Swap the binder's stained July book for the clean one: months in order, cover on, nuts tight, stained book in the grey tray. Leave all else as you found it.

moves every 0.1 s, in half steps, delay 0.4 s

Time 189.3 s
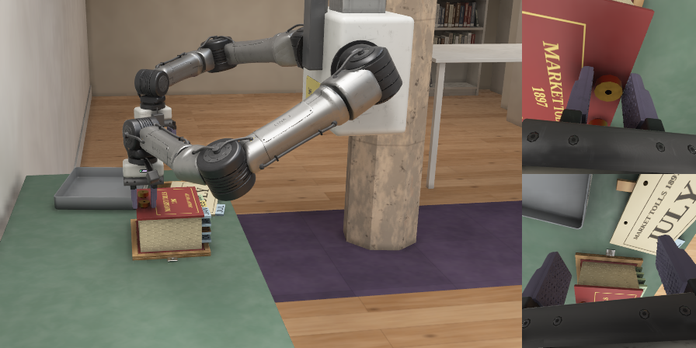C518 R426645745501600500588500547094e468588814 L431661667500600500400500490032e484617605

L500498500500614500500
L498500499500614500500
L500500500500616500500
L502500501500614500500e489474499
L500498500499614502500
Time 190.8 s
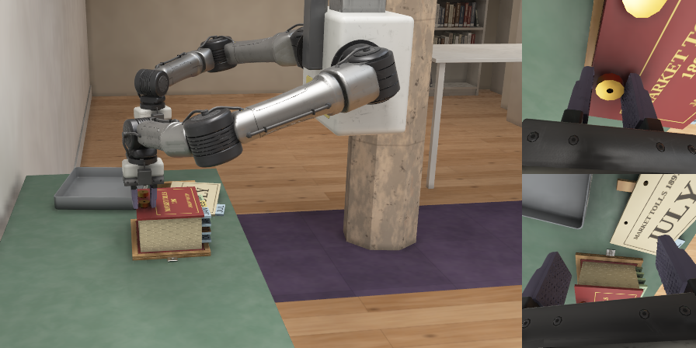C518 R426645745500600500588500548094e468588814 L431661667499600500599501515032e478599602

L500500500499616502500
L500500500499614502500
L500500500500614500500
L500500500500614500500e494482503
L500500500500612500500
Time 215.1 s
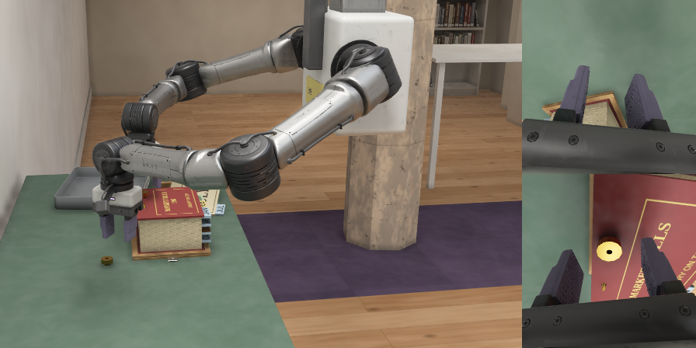C518 R427657687500600500588500547060e448601766 L426660615500600501404500529041e497607576

R500500500
R500498500502500501460
R500500500502500501460
R500500500500500500460
hold
hold
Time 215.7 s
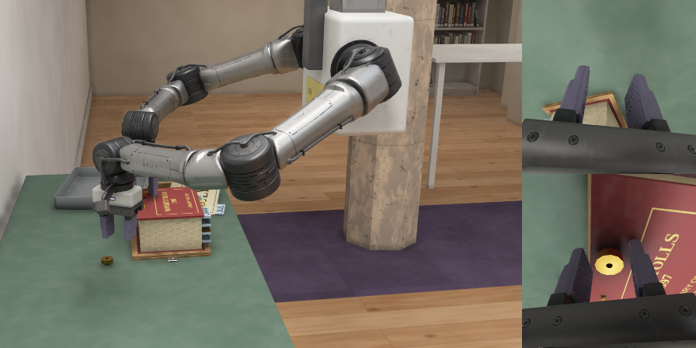C518 R427661687500600499588500547042e448604765 L426660615500600501404500529041e497607576

hold
hold
R500500500500500500460
hold
hold
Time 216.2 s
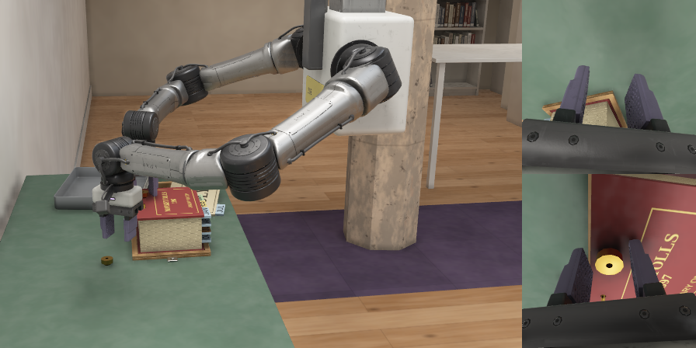C518 R427661687500600500588500547042e448603765 L426660615500600501404500529041e497607576

hold
hold
R498500499500456500500e495486497 L500500500499540502511
R498500499500412500500 L500500500499580502500
R498500499500390500500 L498498499500598500500e493480496
R498500499500386500500 L498500499500600500500
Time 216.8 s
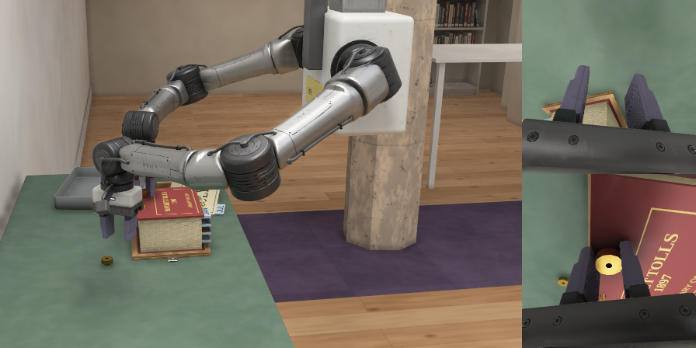C518 R427661687500600500588500547026e448603765 L426660615500600501404500529041e497607576

R498500499500386500500e494480499 L498500499500600500500
R498500499500386500500 L500500500500600500500
R498500499500388500500 L498498499500600500500
R498500499500388500500e495482497 L501498498500600500500
R498500499502388501500 L501500498500600500500
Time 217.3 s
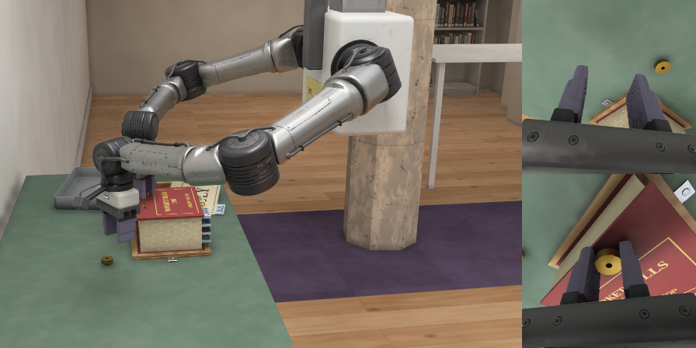C518 R427661687500600500538500592025e447600765 L425660615500600500440500580049e496604576

R498500499502388501500 L498500499499600502500e497484496
R498500499500388500500 L497500501499602502500
R498500499500388500500 L500498500500594500500
R498500499499388502500e496484495 L500500500500560500500
R498500499500388500500 L500500500500524500500
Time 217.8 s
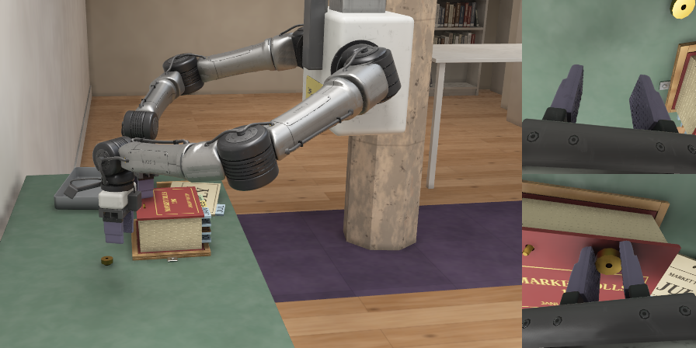C518 R427661687500600500443500582025e446595764 L426660615500600500525500597052e496601575

R498500499500388500500
R498500499499388502500e496486495
R498500499499388502500
R498500499500388500500
R498500499500388500500
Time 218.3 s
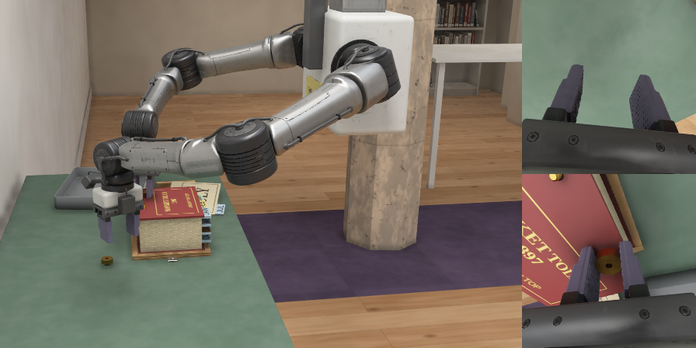C518 R427661687500600500400500496025e445592764 L426660615500600500577500563052e495599575

R498500499499388502500e497486496
R498500499499388502500 L498500499
R498500499500390500500
R498500499500390500500
R500498500499388502500e497488496
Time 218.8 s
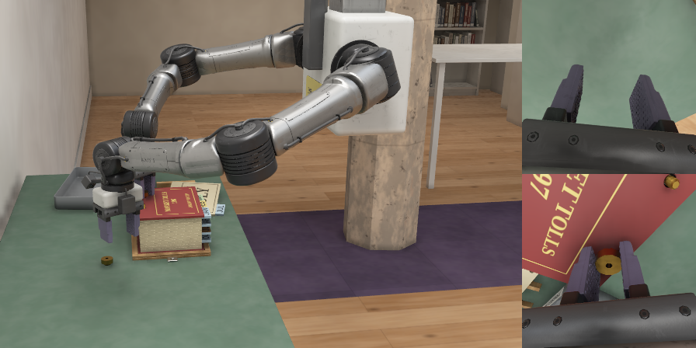C518 R427661687500600500449500414025e444589763 L426660616500600500577500563052e495599575

R500498500499388502500
R498498499500394500500
R498498499500420500500
R498498499500446500500
R500498500500462500500e498490499
